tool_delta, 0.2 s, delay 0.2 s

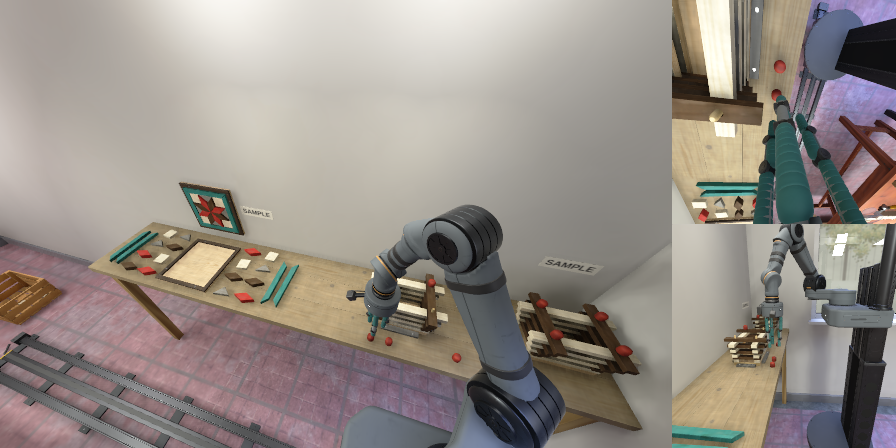R 133 741 365, 0 100 -1, 60 -1 -80, 38. Base. Camera 867, 0 64 77, 100 0 0

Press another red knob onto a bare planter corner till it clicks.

R502500559501500500497 B500500500
